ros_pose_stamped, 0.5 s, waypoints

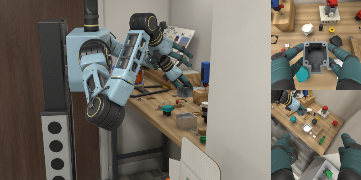R 353 -241 336, 52 53 -67, 81 -56 19, 112, tips 19 -66 131, 19 66 131, -19 66 131, -19 -66 131. L 471 71 145, 62 15 -77, 23 -97 -1, 48, tips 19 32 131, 19 -32 131, -19 -32 131, -19 32 131. Base. Camera 144 -1435 575, 6 96 -28, 100 -6 -1
right_pose: {position: {x: 0.3531, y: -0.2409, z: 0.3357}, orientation: {x: -0.789, y: -0.458, z: -0.394, w: 0.109}}
right_gripper: {position: 0.1117}
right_thumb: {thumb_x: 0.0186, thumb_y: -0.0659, thumb_z: 0.1312}
right_index: {index_x: 0.0186, index_y: 0.0657, index_z: 0.1312}
right_middle: {middle_x: -0.0186, middle_y: 0.0657, middle_z: 0.1312}
right_ring: {ring_x: -0.0186, ring_y: -0.0657, ring_z: 0.1312}
left_pose: {position: {x: 0.4710, y: 0.0706, z: 0.1452}, orientation: {x: -0.935, y: -0.109, z: -0.334, w: 0.042}}
left_gripper: {position: 0.0479}
left_thumb: {thumb_x: 0.0186, thumb_y: 0.0316, thumb_z: 0.1306}
left_index: {index_x: 0.0186, index_y: -0.0325, index_z: 0.1310}
left_middle: {middle_x: -0.0186, middle_y: -0.0321, middle_z: 0.1309}
left_ring: {ring_x: -0.0186, ring_y: 0.0320, ring_z: 0.1309}
base: {forward: 0.0000, left: 0.0000, turn_left: 0.000}

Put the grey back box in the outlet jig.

right_pose: {position: {x: 0.3529, y: -0.2415, z: 0.3356}, orientation: {x: -0.789, y: -0.459, z: -0.395, w: 0.110}}
left_pose: {position: {x: 0.4574, y: -0.0270, z: 0.1225}, orientation: {x: -0.932, y: -0.136, z: -0.332, w: 0.048}}
left_gripper: {position: 0.0328}
left_thumb: {thumb_x: 0.0186, thumb_y: 0.0225, thumb_z: 0.1289}
left_index: {index_x: 0.0186, index_y: -0.0183, index_z: 0.1280}
left_middle: {middle_x: -0.0186, middle_y: -0.0179, middle_z: 0.1280}
left_ring: {ring_x: -0.0186, ring_y: 0.0178, ring_z: 0.1279}
base: {forward: -0.0001, left: 0.0000, turn_left: 0.000}
